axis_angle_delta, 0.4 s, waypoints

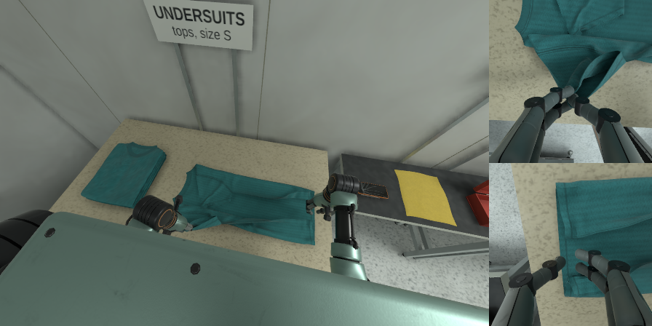R 405 -239 78, -6 3 -100, 0 100 3, 13, tips 0 -16 145, 12 15 146, -12 15 146. L 216 266 148, 6 0 -100, 0 -100 0, 0, tips 0 4 145, 12 -3 147, -12 -3 146. Base. Head 12 57. Camera 120 14 817, 53 11 -84, 20 -98 0

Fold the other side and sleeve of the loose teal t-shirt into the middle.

right position: 0.0 0.0 0.0; rotation: 0.72 0.69 0.04 0.4; gripper: 1.4; thumb: 0.0 0.0 0.0; index: 0.0 0.0 0.0; middle: 0.0 0.0 0.0
left position: -5.6 0.0 -2.5; rotation: -0.03 -1.00 -0.05 2.3; thumb: 0.0 -2.9 -2.0; index: 0.0 2.6 -1.5; middle: 0.0 2.3 -1.4
base: -0.1 0.0 0.0
